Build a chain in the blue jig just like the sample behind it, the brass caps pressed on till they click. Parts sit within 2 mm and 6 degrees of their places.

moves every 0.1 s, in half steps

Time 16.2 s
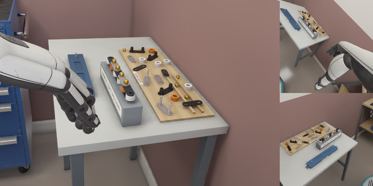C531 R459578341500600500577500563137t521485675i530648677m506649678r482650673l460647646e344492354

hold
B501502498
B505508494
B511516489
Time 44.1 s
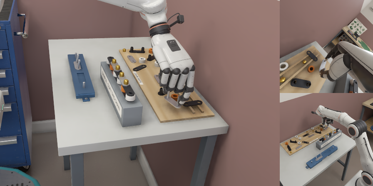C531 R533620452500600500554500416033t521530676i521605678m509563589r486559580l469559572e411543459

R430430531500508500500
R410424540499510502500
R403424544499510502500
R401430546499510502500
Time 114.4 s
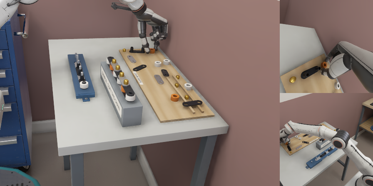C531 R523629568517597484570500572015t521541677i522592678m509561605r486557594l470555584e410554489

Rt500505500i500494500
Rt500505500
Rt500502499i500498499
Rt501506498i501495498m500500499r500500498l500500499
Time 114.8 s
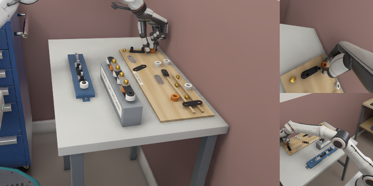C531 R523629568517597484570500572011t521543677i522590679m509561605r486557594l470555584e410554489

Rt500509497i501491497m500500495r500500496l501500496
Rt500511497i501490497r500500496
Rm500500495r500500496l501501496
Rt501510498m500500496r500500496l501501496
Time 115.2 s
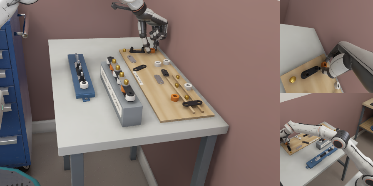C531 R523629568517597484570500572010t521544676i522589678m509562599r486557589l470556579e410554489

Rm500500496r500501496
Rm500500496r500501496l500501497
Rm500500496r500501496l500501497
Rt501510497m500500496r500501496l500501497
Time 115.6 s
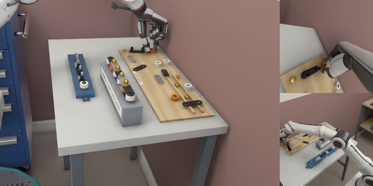C531 R523629568517597484570500572010t521544677i522589678m509562594r486558583l470558575e410554489

Rm500500496r499501497l500501497
R499496498
Rm500501497r499502498l500501498
hold
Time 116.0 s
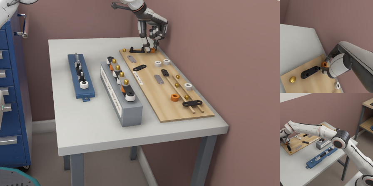C531 R523629568517597484570500572010t521544676i522589678m510563590r486559580l469559572e410554489

hold
R499490498m500501500r500502499
R495480495
R484464481500502500500
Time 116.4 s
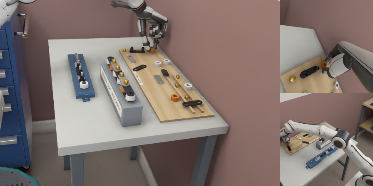C531 R523627568518597484570499572011t521545676i522589678m510564589r486561579l469559572e409554489

R473452464500506500500
R454444440500510500500
R435448418499514502500
R425456403499518502500
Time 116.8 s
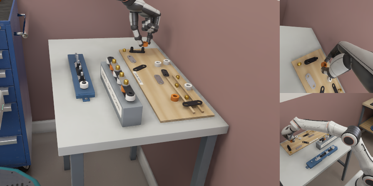C531 R511616553517597483576498565011t521545676i522589678m510564589r486561579l469559572e398541480

R422464398499518502500
R420468398498518501500
R417468395497518503500
R417468395497520503500
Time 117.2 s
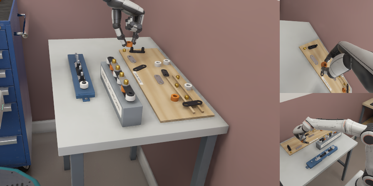C531 R494609531515597482584497555011t521545676i522589678m510564589r486561579l469559572e378528464

R418468395495520503500
R419468393495520503500
R420470396497518505500
R418478395497518505500
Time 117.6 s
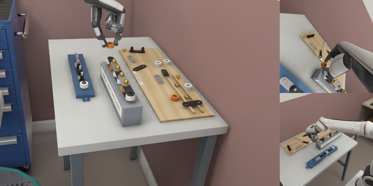C531 R476603509512597480591498542011t521545676i522589678m510564589r486561579l469559572e357524449

R420488398497518503500
R427512404497518503500
R433536411495516505500
R445552429495514505500
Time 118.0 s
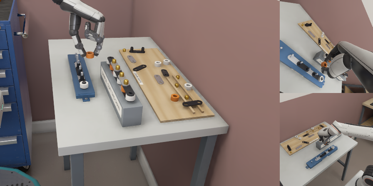C531 R460607489509597478595498531011t521545676i522589678m510564589r486561579l469559572e338527438

R460554450497510503500
R477542471
R492524485498502501500
R499508496498502501500
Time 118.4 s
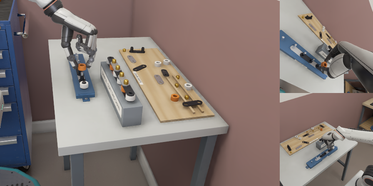C531 R456615483507597478596499528011t521545676i522589678m510564589r486561579l469559572e332528436

hold
hold
hold
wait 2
R500502500
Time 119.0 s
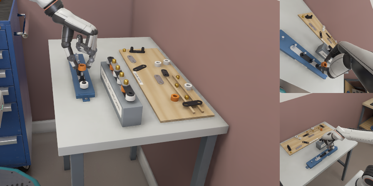C531 R456615483507597477596500527011t521545676i522589678m510564589r486561579l469559572e333528436

hold
hold
hold
R498500499501500498500
R496502501502500494500
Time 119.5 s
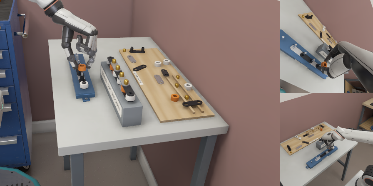C531 R456616483507597477596499527011t521545676i522589678m510564589r486561579l469559572e333528436

R496504501500500492500
R498508501
R500510500
R501510498
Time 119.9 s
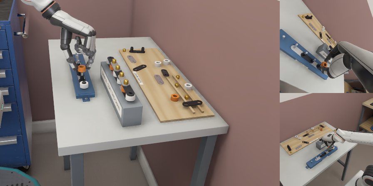C531 R455617484511597477596496527011t521545676i522589678m510564589r486561579l469559572e332529435

R501510498
R500510500
R500510500
R501508498
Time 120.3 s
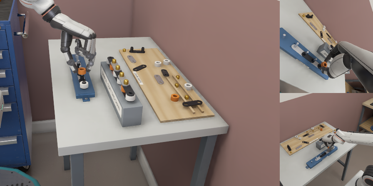C531 R456619484511597477596496527011t521545676i522589678m510564589r486561579l469559572e333528435

R501508498
R500510500
R500510500
R498510499
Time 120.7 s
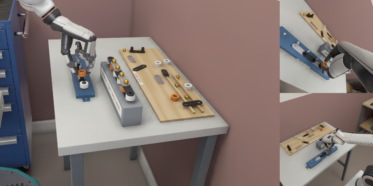C531 R456622484511597477596496527011t521545676i522589678m510564589r486561579l469559572e333528436

R499510498
R501510498
R500508500
R500508500
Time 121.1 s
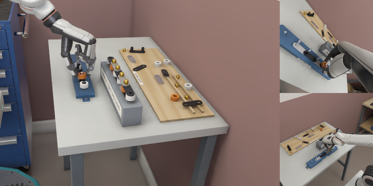C531 R456624484510597477596496527011t521545676i522589678m510564589r486561579l469559572e334528436

R500508500
R501510498
R501508498
hold
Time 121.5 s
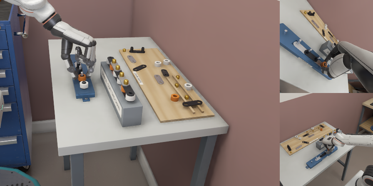C531 R456626484511597477596496527011t521545676i522589678m510564589r486561579l469559572e335528436

R500500500
hold
hold
Rt500505499i501495499
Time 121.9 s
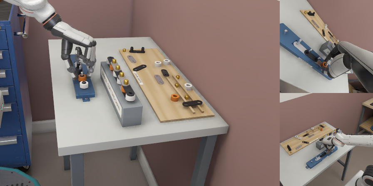C531 R456626484511597477596496527011t521545676i522589678m510564589r486561579l469559572e335528436

Rt501500500i500500501
Rt500499500i500501500
Rt500498500i500501499
Rt500498500i500502499
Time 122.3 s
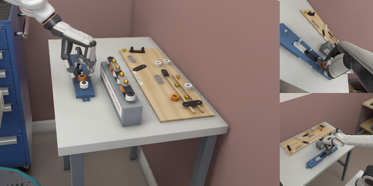C531 R456626484511597477596496527014t521543677i522591678m510564589r486561579l469559572e335528436

Rt500497500i500503500
Rt500491500i500508500m500498504r500498505l501498505
Rt500487500i500513500m500497506l500498504
Rt500483500i500516500m499498511r500498509l501498508
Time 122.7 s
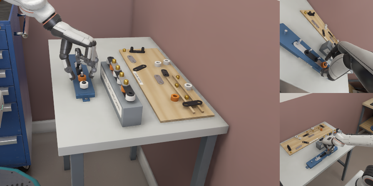C531 R456626484511597477596496527030t521531677i522603678m510561595r486559584l469557576e335528436

Rm499500509r500498507l501499504
Rm500501508r500500505
Rr500500503l500500502
Rm500500503r500500503
Rl500500502
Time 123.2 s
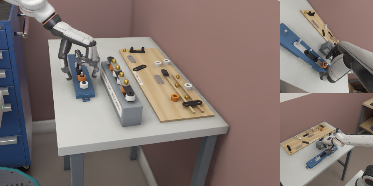C531 R456626484511597477596496527044t521522677i522611678m509562605r486558592l469556581e335528436

R500496500r500499502l500500502
R500488500l501500502
R500472500l501500502
R502450501l501499501
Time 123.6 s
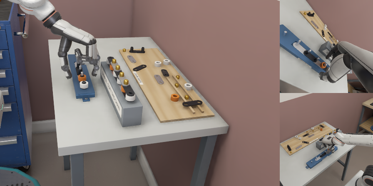C531 R456623484511597477596496527044t521522677i522611678m509561605r486557594l470556584e334528436

R508428510l500499501
R516416525502502501500
R531420548499504502500
R547436573499504502500
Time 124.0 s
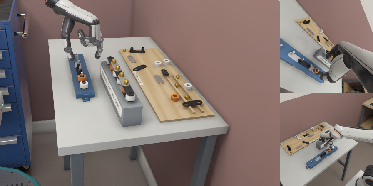C531 R459606489510597478596496526044t521522677i522611678m509561605r486557594l469555585e336528436

R559464595499506502500
R565498605499506502500
R568520607499506502500
R568528609500506500500
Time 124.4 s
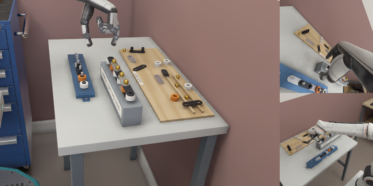C531 R473604511507597476598498521044t521522677i522611678m509561605r486557594l469555585e358524450

R569532612502506501500
R570534610502506499500
R570534610502506499500
R569532612502506499500
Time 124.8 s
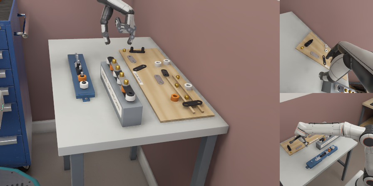C531 R487610536504597476599500516044t521522677i522611678m509561605r486557594l469555585e379530471

R568532607502506499500
R564530600502504499500
R557530590502504499500
R548528575503504497500
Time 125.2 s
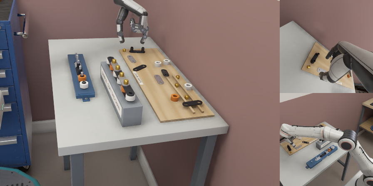C531 R500616556502597475599501512044t521522677i522611678m509561605r486557594l469555585e396545491

R535524553503502497500
R519516528
R508508510
R502502501
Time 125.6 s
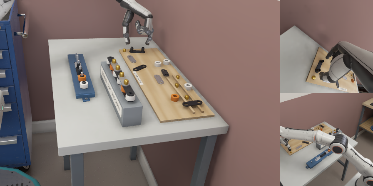C531 R506621566502597476599501510044t521522677i522611678m509561605r486557594l469555585e402554498

hold
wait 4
R499496498
hold
hold
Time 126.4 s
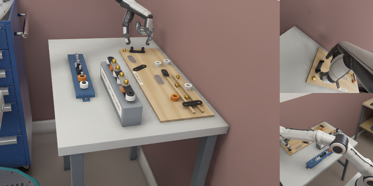C531 R506621566503597476599500511044t521522677i522611678m509561605r486557594l469555585e401553497

hold
R497504497500502500500
R497512497
R497522497
R499524498
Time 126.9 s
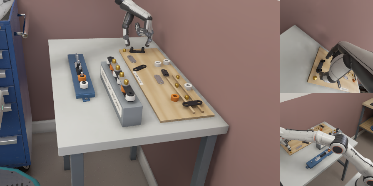C531 R506624566502597476600500510044t521522677i522611678m509561605r486557594l469555585e402554498

R499520498
R499514498501500498500
hold
hold
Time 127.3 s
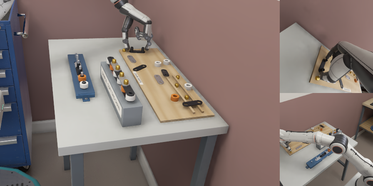C531 R506628566503597476600499510044t521522677i522611678m509561605r486557594l469555585e401554498

hold
Rt500506500i500495500
hold
Rt500505500i500496500
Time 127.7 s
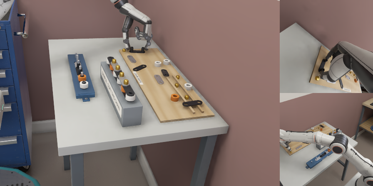C531 R506628566503597476600499510039t521525677i522608678m509561605r486557594l469555585e401554498

Rt500502500i500498500
Rt500506499i500495499m500500498r500501498l501501498
Rt501509499i501491499m500499495r500500496l501501496
Rt501510499i501490499r500500496
Rt501510499i501489499m500500495r500500496l501501496
Rm500500495r500500496l501501497
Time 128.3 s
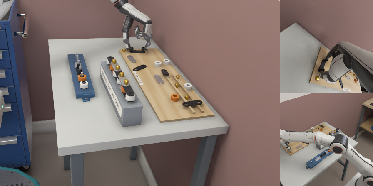C531 R506628566503597476600499510037t522526677i522607678m509561600r486557589l470556580e401554498

Rt500511499m500500496r500500496l501501497
Rm500500496r500501496l500501497
R499494498m500500496r500501496l500501497
R499488498m500500496r499501496l500501497
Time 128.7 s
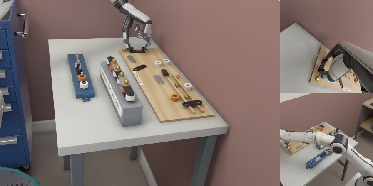C531 R506628566503597476600499510037t521526677i522607678m509561595r486558585l470558576e401554498

R492478492500494500500m500501497r499501496l500501497
R477466484500484500500
R460462473500470500500m500502498r500502498l500501498
R443466464502458501500
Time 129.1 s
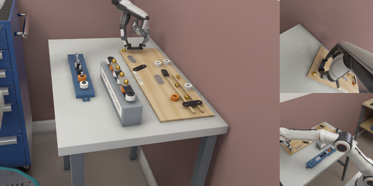C531 R502622563506597476597499522038t521526677i522607678m509562591r486559580l469559573e396546491

R433474457502450501500
R424480451501444502500m500501499r499502499
R421484448501440502500
R428486452501446502500
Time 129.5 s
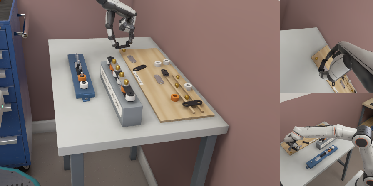C531 R487618554516597481580499560038t521526677i522607678m509564589r485561579l469560572e381531472

R435488456501452502500
R441490459501454504500
R444488460501458504500
R446490463501460504500
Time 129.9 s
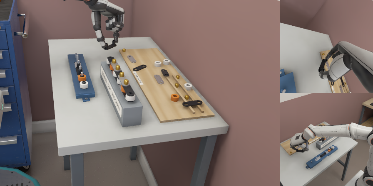C531 R474616545522597487555499584038t521526677i522607678m509564589r485561579l469560572e370526460

R446490463501458504500
R446490463501458504500
R446488463501458504500
R444488460499456504500
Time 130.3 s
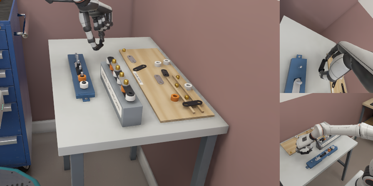C531 R462614538525597494525499597038t521526677i522607678m509564589r485561579l469560572e361524452

R437490456498450506500
R431490455500446506500
R435494458501448504500
R448500463499456504500
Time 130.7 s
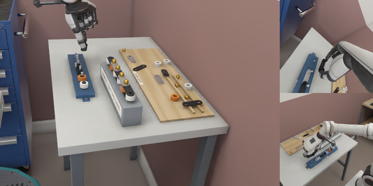C531 R449612529526597504488499599038t521526677i522607678m509564589r485561579l469560572e353524447

R464504474498470506500
R481506487498484506500
R491506495
R499502498497498503500
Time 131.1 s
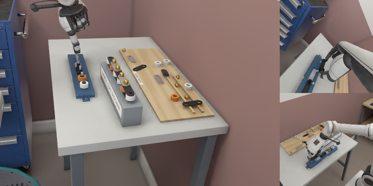C531 R443614526524597507473499596038t521526677i522607678m509564589r485561579l469560572e352524447

hold
hold
hold
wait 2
R500500500
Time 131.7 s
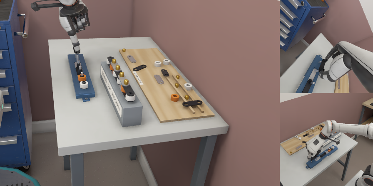C531 R443614526523597507473500596038t521526677i522607678m509564589r485561579l469560572e353524447

hold
hold
hold
R499500498499502502500
R499502498497504503500
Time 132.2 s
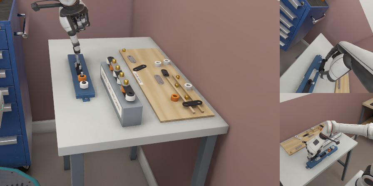C531 R443614526522597506473500596038t521526677i522607678m509564589r485561579l469560572e354524447

R501504498
R501508498
R499510498
R499510498
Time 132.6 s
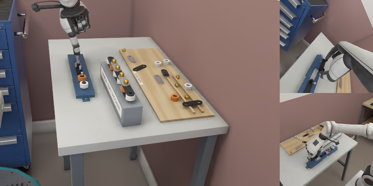C531 R443616526521598505474501597038t521526677i522607678m509564589r485561579l469560572e354524448

R498508499
R500508500
R500510500
R501510498
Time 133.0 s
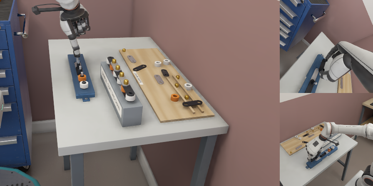C531 R443618526521598505474501597038t521526677i522607678m509564589r485561579l469560572e355524448

R499508498
R499508498
R498510499
R500510500
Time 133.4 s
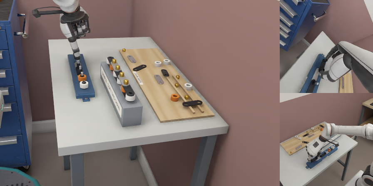C531 R443621526521598505474501597038t521526677i522607678m509564589r485561579l469560572e356524448

R501510498
R499508498
R499508498
R500510500
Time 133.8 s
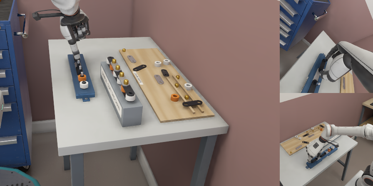C531 R443623526521598505474501597038t521526677i522607678m509564589r485561579l469560572e356524449

R500510500
R499510498
hold
R501502498
